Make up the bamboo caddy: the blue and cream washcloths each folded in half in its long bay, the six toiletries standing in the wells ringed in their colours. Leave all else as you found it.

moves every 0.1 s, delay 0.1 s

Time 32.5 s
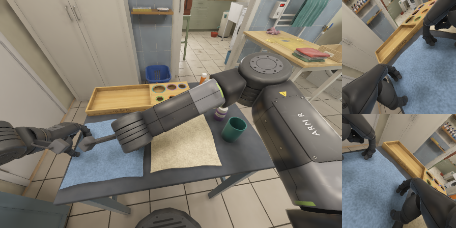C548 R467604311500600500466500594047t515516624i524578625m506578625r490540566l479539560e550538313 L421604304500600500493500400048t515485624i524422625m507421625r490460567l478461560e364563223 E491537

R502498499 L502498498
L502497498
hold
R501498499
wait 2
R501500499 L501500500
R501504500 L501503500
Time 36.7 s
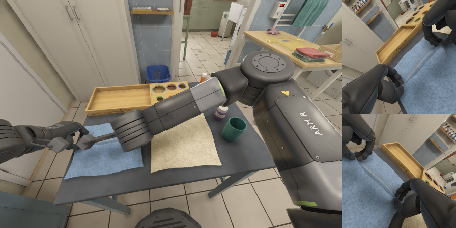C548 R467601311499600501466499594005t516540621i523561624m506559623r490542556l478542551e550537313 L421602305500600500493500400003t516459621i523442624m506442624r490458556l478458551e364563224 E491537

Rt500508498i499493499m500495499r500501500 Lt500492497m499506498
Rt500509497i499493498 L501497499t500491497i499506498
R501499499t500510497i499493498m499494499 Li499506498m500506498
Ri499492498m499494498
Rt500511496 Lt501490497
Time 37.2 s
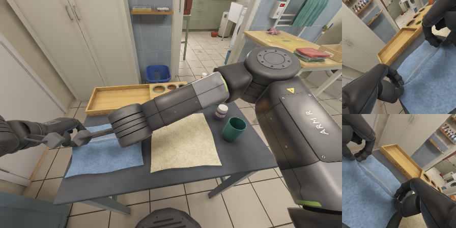C548 R467598312500600500466499594004t516540622i523560625m506558624r490543556l478542551e550535313 L422598305500600500493500400000t516459622i523444624m506443624r490457556l478458551e365563225 E491537

Ri499492497m500494497
Rt501512496i499492497 Li499506498m500506497
R501496500 L501496500501499500500t501489496
R500491501501499500500 L501491501m499507497
R500483502502499501500 L501483502502500500500
R500476503503500501500 L501476503503500500500
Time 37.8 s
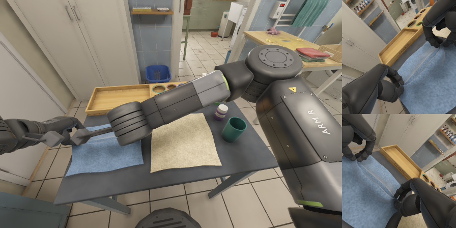C548 R467596312500600501465499594003t517540623i524559625m506557624r490543556l478542551e551534312 L422596305500600501494501400000t516459622i524444624m506444624r490457556l478458551e365563226 E491537

R500469506504500502500 L501469506504500500500
R499463511504500502500m499493497 L501462511505500500500
R499460518505500502500 L501460517505500500500i498507498
R498460523505500502500 L500460523506499500500
R498463530506499502500i499491497 L499463530506499500500
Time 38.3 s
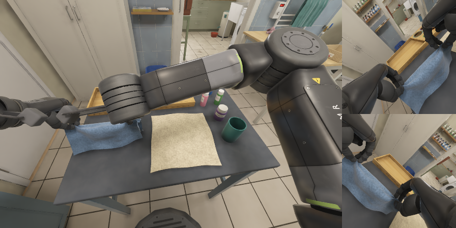C548 R466579318497600509465491593003t516540623i524559625m506557624r490543556l478542551e553526311 L421579312500600509494509401000t516459622i523445625m506444624r490457556l478458551e365561231 E491537

R498466535505499502500 L498466535506500500500
R498471541505500502500 L497472540506500500500e510497530
R497478544506500502500 L497477543506499500500
R496485547506500502500t501513495 L497484546506499500500
R496490549506499503500 L497489549507500500500
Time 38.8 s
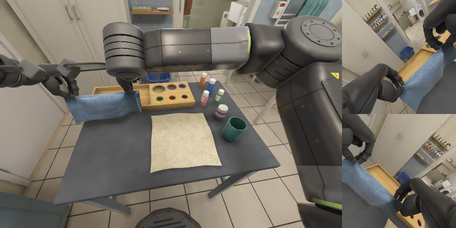C548 R464565339494598517465481592003t516540623i524558625m506557624r490543556l478542551e556522309 L419565332501598518495518402000t516459623i523445625m505445624r490457556l478458551e370560247 E491537

R496495550506499503500 L496495550507500500500m500506497
R497498551506500503500 L496497551507499500500
R497501551506500502500 L496500551507499500500
R497503552506500502500 L496503550507499500500e517503523
R497507550506499503500 L496507549506499500500e518503522
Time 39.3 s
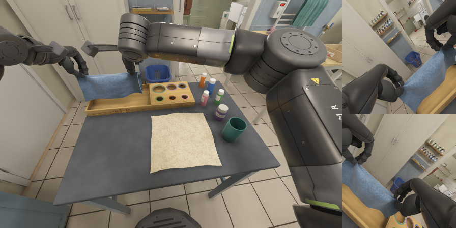C548 R461563365490596526465472589003t516540623i524558625m505557624r490543556l478542551e553527310 L417563358501596528496528404000t516459622i523445625m506445624r490457556l478458551e378562261 E491537

R497509547506499503500 L495508546506500500500e518504521
R498510540505500502500 L496509540506500500500e517505518
R499509533504500502500 L497508532505499500500
R499505522504500502500 L498505522504499500500
R500504514 L499504514503500500500
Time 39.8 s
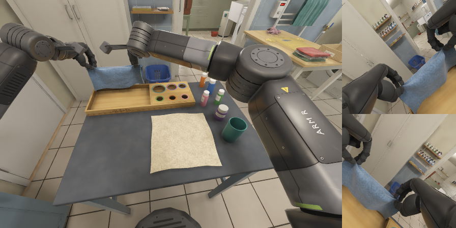C548 R459568387487593533465464587002t516540623i524558625m505557624r490543556l478542551e545534311 L414568379501593536496536407000t516459622i523445625m506445624r490457556l478458551e387563271 E491537

R500501506 L500501507
hold
hold
hold
hold
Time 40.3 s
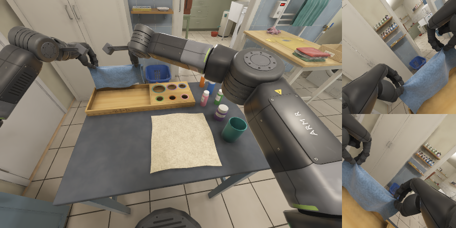C548 R459569390486593535466463586002t516540623i524558625m505557624r490543556l478542551e543536311 L414569382502593537496537407000t516459622i523445625m506445624r490457556l478458551e389563273 E491537

hold
hold
hold
hold
hold
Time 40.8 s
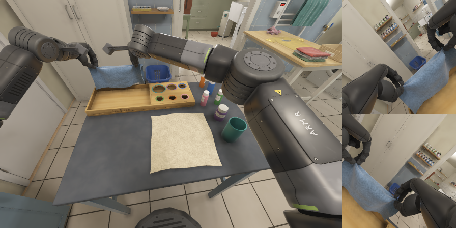C548 R459569390486593535466463586002t516540623i524558625m505557624r490543556l478542551e543536311 L414569382502593538496538407000t516459622i523445625m506445624r490457556l478458551e389563273 E491537

hold
hold
hold
hold
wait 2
R501502498 L501502498
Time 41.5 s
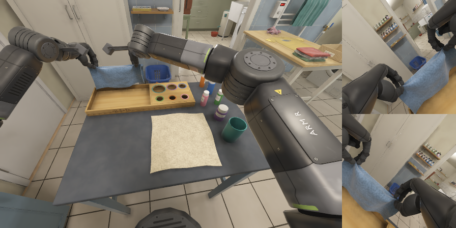C548 R459569390486593535466463586002t516540623i524558625m505557624r490543556l478542551e543536311 L414569382502593537496538407000t516459622i523445625m506445624r490457556l478458551e389563273 E491537

R502506497 L502506497
R503513494499500500500 L503513494499500500500
R504518491498500499500 L503518491497500501500
R504522486496500498500 L504522486495500501500
R504524481494500498500 L505524481494500500500
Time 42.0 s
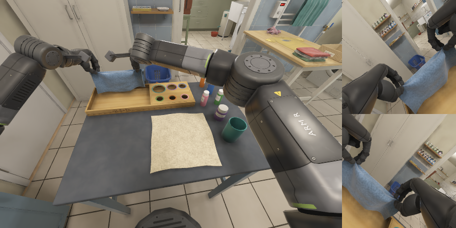C548 R460575387487594533465465587002t516540623i524558625m505557624r490543556l478542551e545538312 L415575379501594535496535406000t516459622i523445625m506445624r490457556l478458551e388566271 E491537

R505525477493500498500 L506525477493500500500
R505525474492500497500 L505524475491500501500
R505524474492500497500 L506523474491500501500
R505523474492500497500 L505523474491500500500
R505523476492500497500 L505523476492500500500
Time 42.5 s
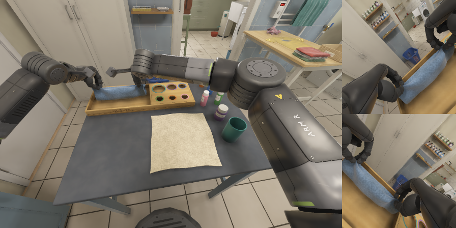C548 R462588375491597521464478591002t516540623i524558625m505557624r490543556l478542551e549541313 L417588367500598522496522403000t516459623i523445625m506445624r490457556l478458551e384571266 E491537

R504521478492500497500 L504522479492500500500e495503492
R503518483494500497500 L504518483493500500500
R503514487495500498500 L503514487494500501500
R502510491496500499500 L503510491
R502506494 L502505495498500500500t501488496
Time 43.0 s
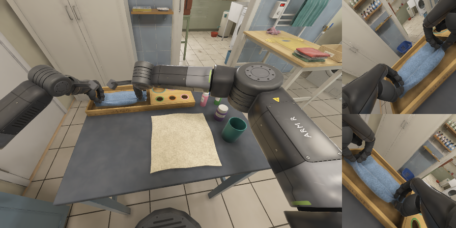C548 R463599366496599510464490593002t516540623i524558625m505556624r490543556l478542551e550544313 L418599358500599510496510401000t516459623i523445625m506445624r490457556l478458551e382573262 E491537

L502502497
Li499507497
Lm500507497
Li499508497
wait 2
Rt500508497i498496498m500497498r500499501l500500501 Lt500493497i499504498m500503498r500501501l500500501
R501499499t499496500i499504500m501506500r500498503l501497503 Lt499505500i500494500m500494500r500501502l500500503
Rt499486501i500511500m501513501r500497507l501498505 Lt498516501i500486500m500486501r500502505l500501505
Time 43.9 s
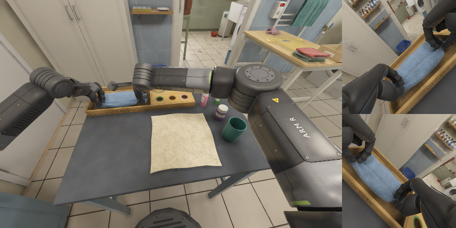C548 R463600365496600509463491593002t516540623i524558625m505556624r490543556l478542551e550545313 L419600357500600509496509400000t517459623i523445625m506445624r490457556l478458551e382574261 E491537

Rt499484502i500512501m501513502r500498508l501498507 Lt499518502i500485501m500485502r500502508l501502506
Rt500488501 Lt499513501i500490501m500490501l501502505
Ri500503500m500503500l500500503 Li500497500m500497500r500500504
Rr500500501 Lr500500502
Rr500500501 L501498499l500500501
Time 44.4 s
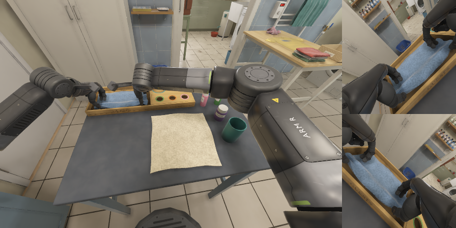C548 R463600365496600509463491593032t515524624i524571626m507570626r490540565l479539559e550545313 L419600357500600509496509400032t515477624i523430626m506429625r490460565l479461559e382574261 E491537

R501494499 L501493499
R501487499 L501487499
R504478498499500499500 L503479498499501500500
R508472495499501499500t500498500i500502500m500502500 L508473496t500502500i500498500m500498500
R516470490499501500500t500492500i500508500m500508500 L516473491499501500500t500507500i500492500m500492500
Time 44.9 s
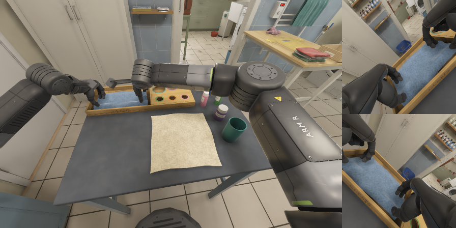C548 R464596365497600508463491593032t515523624i524570625m507570625r490540566l479539559e551542313 L419596357500600509496509400032t515477624i523430625m506430625r490460566l479461560e382572262 E491537

R526473484499501500500 L525479485499501501500t500507500
R537480479498501499500 L535489479498501501500
R544487474498501499500 L543498476498501500500
R548492471498501500500 L547504474498501500500e508503509
R549494470498501500500 L548506473498501500500
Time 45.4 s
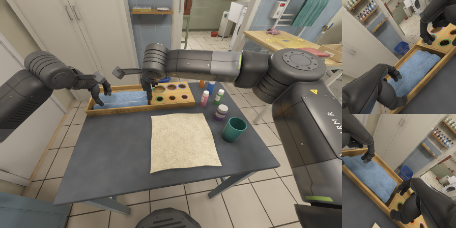C548 R478585357498600506465493593048t515515624i524578625m507578625r490540566l479539559e565535312 L433588350500600507494507400047t515484624i523422625m506422625r490460566l479461560e384570265 E491537

R549494470498501499500 L547506472
R549494470498501499500 L547507472498502500500
R549494470498501499500 L547507472
R549495471498502499500 L547506473498502500500
R548494471498502499500 L547507473
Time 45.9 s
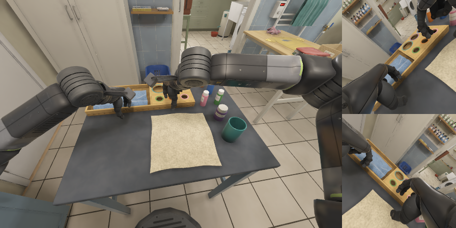C548 R502582342498600504467495594048t515515624i524578625m507578625r490540566l479539559e590533304 L456592336500600504492504400048t515484624i523422625m506422625r490460566l479461560e390573272 E491537

R547494471498501499500e542500470 L546508473498501500500
R547495470497501499500e543502466 L546509472498501500500
R547495471e542505462 L545509473498501500500e533504519
R541499475498501499500 L539508477
R532504480 L531507481499501500500
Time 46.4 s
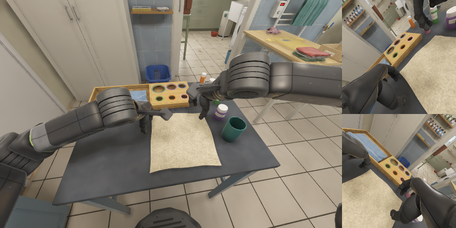C548 R526579327499600501469498595048t515515624i524578625m507578625r490540566l479539559e613535287 L480596322500600501490501401048t515484624i523422625m506422625r490460566l479461560e405576282 E491537

R521513486 L520507487499501500500
R510519492499500499500 L510506493
R504524496 L504506497
R501526498 L501505498
R500527498 L499504499
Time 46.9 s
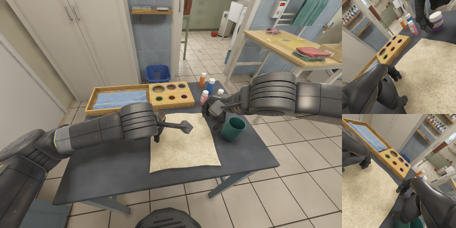C548 R537587322500600500470500595048t515515624i524578625m507578625r490540566l479539559e621541278 L490600317500600500489500401048t515484624i523422625m506422625r490460566l479461560e413579285 E491537

R499527498 L499504499
R499524499 L499504499
R499521499 L499504499
R500515499
R499510499 L499501499
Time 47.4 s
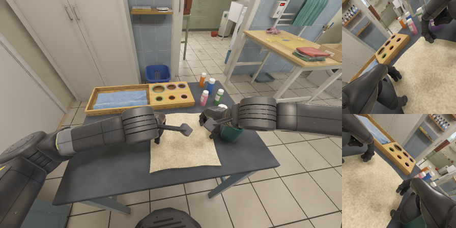C548 R537600321500600500470500595048t515515624i524578625m507578625r490540566l479539559e621546279 L490603317500600500489500401048t515484624i523422625m506422625r490460566l479461560e412580284 E491537

R499505499
hold
hold
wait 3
R499498499 L499500499
R498498499 L498500499
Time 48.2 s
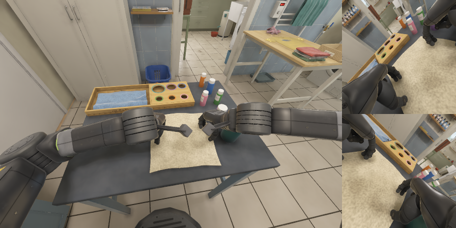C548 R537603321500600500470500595048t515515624i524578625m507578625r490540566l479539559e621547279 L490603317500600500489500401048t515484624i523422625m506422625r490460566l479461560e412580284 E491537

hold
hold
hold
R499501499 L500500499500501500500
R499504499 L499503500
R498507499500501500500 L498506500
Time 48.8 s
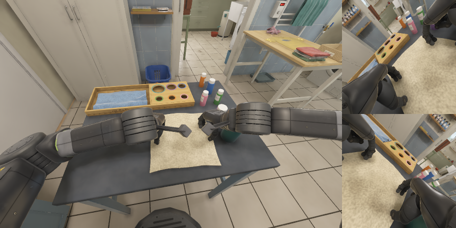C548 R536603321500600500470500595048t515515624i524578625m507578625r490540566l479539559e621547280 L489604317500600500489500401048t515484624i523422625m506422625r490460566l479461560e412581284 E491537

R498508499 L498507500
R498507499 L499506500500501500500
R499505499 L499504500
R499503499 L499502499
R499502499 L499502499
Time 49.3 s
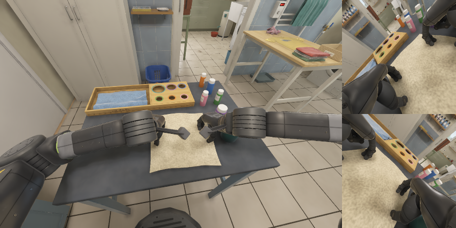C548 R536607322500600500471500596048t515515624i524578625m506578625r490540566l479539559e620549281 L489607317500600500487500401047t515485624i523422625m506422625r490460566l479461560e411582283 E491537

Li501499500
Rm500501501
Li501499501
Rt500501501 Lm500499501
hold
Rt500502500i500499500m500499500 Lt500498500i500501500m500501500
Rt500506499i500496500m500495500 Lt500495500i500505500m500505500
hold
Ri500496500
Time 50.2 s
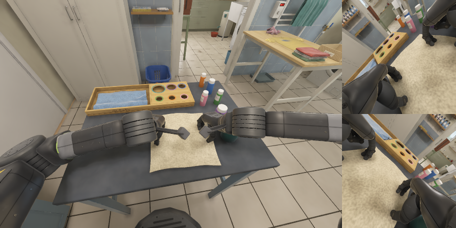C548 R536607322500600500471500596046t515516624i523577625m506577625r490540566l479539559e620549281 L489607318500600500487500401045t515484624i524424626m506424625r490460566l479461560e411582283 E491537

Ri500496500m500496500 Lt500498500i500502500m500501500
Rt501506500i500498500 Lt501492499i500506499m500505499r500500499l500500499
Rt501512498i500495499m500494498r500500497l500501498 Lt501485498i499509498m500508498r500500497l501500497
Rt502518497i499491499m500491498l501500497 Lt501482497i499511498m500510498
Rt501517497m500491498r500500497l501500497 Lt501485497i499510498m500508498r500500497l501499497
Rt501513498i499491499m500493499r500500497l501501498 Lt501489497i499509498m500507498r500500497
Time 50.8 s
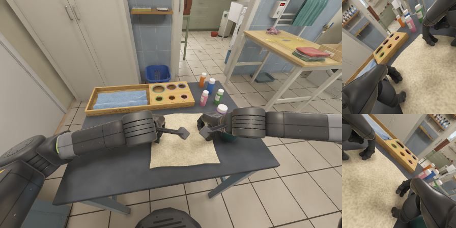C548 R536607322500600501471500596033t515525623i523574625m506571624r490540564l479540557e620549281 L489607318500600500487500401026t516472623i523430625m506430624r490460564l479461557e411582283 E491537

Rt500508498i500489498m500494499r500500497l500500498 Lt500493498i500508499m500506499r500500497l500500498
R500501497499500500500t500505499i500489498m500495499r500500497l500500498 Lt500495499m500505499r500500497l500500498
Rt500504499i499489498m500495499r500500497l500500498 Li500507499m500504500r500500497l500500498
R500497497t500504500i499491499m500496500l500501498 L499497498t500496500i499507499m499504500l500499498
R500493498t500504499m500496500r500501498l500501498 L500493498t500496499i499507499m499504500r500499498l500499498
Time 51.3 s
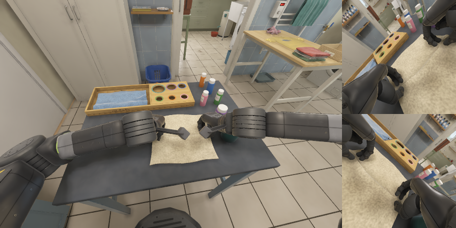C548 R536607322500600500471499596011t516539621i524567624m506563623r490540560l479540554e620549281 L489607317500600500487500401008t516461621i523437624m506438623r490460560l479460554e411582282 E491537

R499486498t500505499i499494499m500496500r500501498l500501498 L500486498t500495499i499507499m500504500l500499498
R498480499t501506498i499494499m500495499 L500480499t500494498i499506499m500504499r500499499
R498480499t501507498r499501499l500501499 L500480499t500493498m500505498r499499499l500499499
R498484499i500494499m499495499 L500485499i499506499
R499491499t501508498r500502499 L500491499t501492498i500506498m500505499r500499499
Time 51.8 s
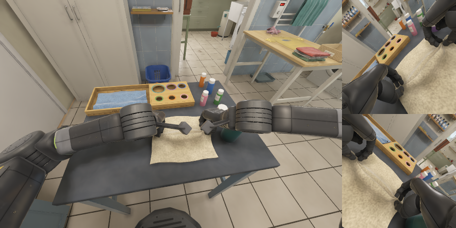C548 R535600321500600500471500596005t516540622i523560624m507558623r490541557l478541551e620547280 L489600317500600500487500401003t516460621i523442624m506442623r490459557l478458551e412579285 E491537

Rt501509497i500493498 Lr500498499
Ri499493498m500495498 Lt501491497i499506498m500506498
Rt501510497m500494498 Li499506498
Lt500491497
Ri499493498
R499497499t501511496 L499497500m499506498
R498493500501500500500i499492497m500494497 L498493500501500500500t500490497i499506498
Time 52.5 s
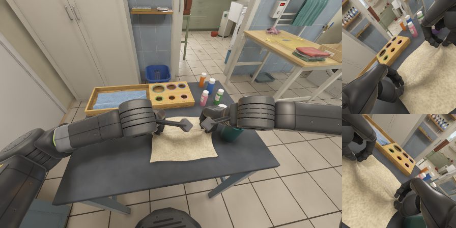C548 R535598321500600500471500596004t516540623i523559625m506557624r490543556l478542551e620546280 L490598317500600500487500401000t516459622i523444624m506443624r490457556l478458551e413578285 E491537

R497486501 L497486501502499500500e497487503
R496479502502500501500 L496479502502499499500i499507498e494476505
R493471504503500501500i499492498 L494471504503499499500t501490496m500507497e492471505
R489465507504499501500 L491466506504499500500e489465504
R484462511505499501500 L486463510505499500500i498508497e487465501
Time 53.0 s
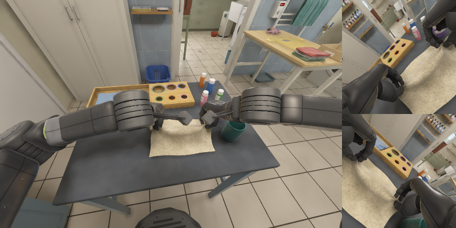C548 R534591323499600502471497596003t516540623i524559625m506557624r490543556l478542551e619543281 L488591319500600503488503401000t516459623i524445625m506444624r490457556l478458551e411570287 E491537

R480463515505499501500t500512496m499493497 L481463515505499499500t500489495e484472497
R475465520504499502500 L476464519504499499500
R471467524504499502500 L471467523504499499500t500489496
R468471527505499502500i498492497e471481522 L468471526505499499500
R465475529505499501500t501513495e468484523 L465475527505499500500
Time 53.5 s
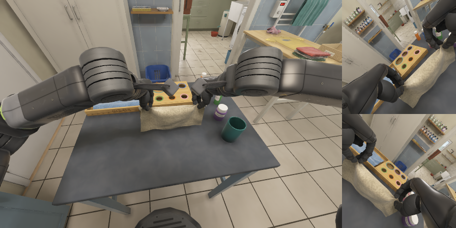C548 R523572332496599510469490594003t516540623i524558625m506557624r490543556l478542551e611535289 L478573327501599510490510401000t516459622i523445625m506445624r490457556l478458551e403557285 E491537

R464480530505499501500m500493497e468488522 L464480528505499500500
R463486531505499502500 L463486529505499499500
R463491533505499502500 L462491531505499499500e483508487
R461495534505499502500i499491497 L461495532506499500500e486510488
R461497534506499502500 L461497532506499500500
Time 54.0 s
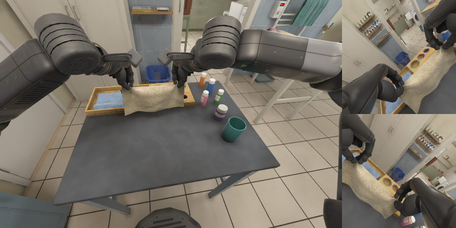C548 R507564346494598517468482593003t516540623i523558625m506556625r490543556l478542551e594529301 L462564341501598518492518402000t516459623i523445625m506445624r490457556l478458551e393556278 E491537

R461498534506499502500 L460498532505499499500
R461498535505499502500 L460498532505499499500
R461499535505499502500 L460499532505499500500
R461501535506499502500 L461501532506499500500
R462503535506499502500 L460502532506498500500
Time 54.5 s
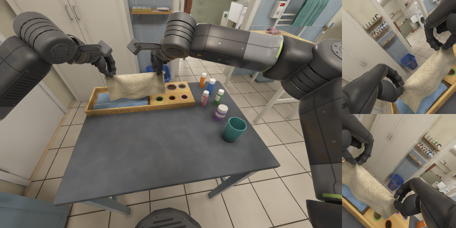C548 R485563366491596524466474590002t516540623i524558625m506556625r490543556l478542551e574530309 L440563360502596526493526404000t516459623i523445625m506445624r490457556l478458551e388559273 E491537

R463504535506499502500 L461504532506498499500
R465506533505500502500 L463505531505499499500
R468506530505500502500 L466505528505499500500
R474506525504499502500 L472504523504499500500e502500502
R482503519504499501500 L481503516503499500500
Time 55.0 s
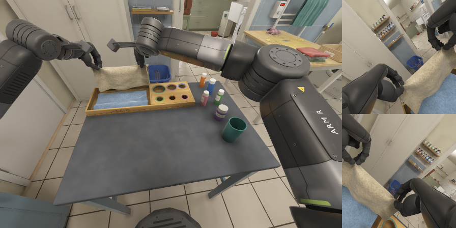C548 R465566384488594532466466588002t516540623i524558625m506556625r490543556l478542551e552534312 L420566377502594534496534406000t516459622i523445625m506445624r490457556l478458551e388561272 E491537

R489502512 L488501510
R495500506 L495499505502500500500
hold
hold
R502499499501500501500 L501498499
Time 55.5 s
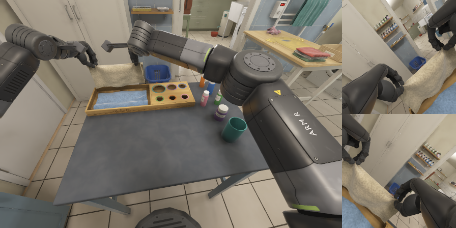C548 R459567390487593534466463586002t516540623i524558625m506556625r490543556l478542551e543537311 L414567382502593537496537407000t516459622i523445625m506445624r490457556l478458551e388561272 E491537

hold
hold
hold
hold
R502499499 L502498499
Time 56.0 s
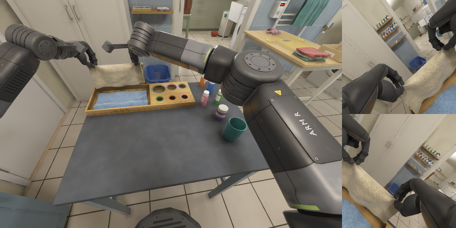C548 R459567390486593535466462586002t516540623i524558625m506556625r490543556l478542551e543537312 L414567382502593538496538407000t516459622i523445625m506445624r490457556l478458551e388561272 E491537

R503499499 L503498499
hold
hold
hold
hold
